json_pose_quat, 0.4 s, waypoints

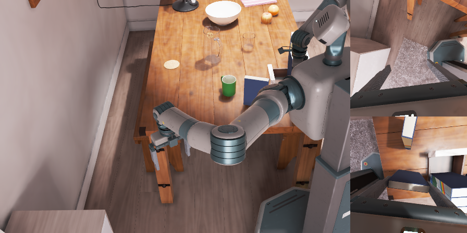R 426 -141 914, -1 0 -100, 75 -66 -1, 125. L 215 640 987, 2 -2 -100, 2 -100 2, 128. Base. Camera -779 989 2169, 69 -27 -67, -43 -90 -9
{"right": {"position": [0.426, -0.141, 0.914], "rotation": [0.001, -0.912, -0.410, 0.003], "gripper": 0.125}, "left": {"position": [0.215, 0.640, 0.987], "rotation": [0.011, 1.000, 0.011, 0.011], "gripper": 0.128}, "base": [0.000, 0.000, 0.000]}

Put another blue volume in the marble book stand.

{"right": {"position": [0.433, -0.146, 1.066], "rotation": [-0.001, -0.909, -0.417, 0.003], "gripper": 0.110}, "left": {"position": [0.214, 0.639, 0.987], "rotation": [0.010, 1.000, 0.011, 0.011]}}
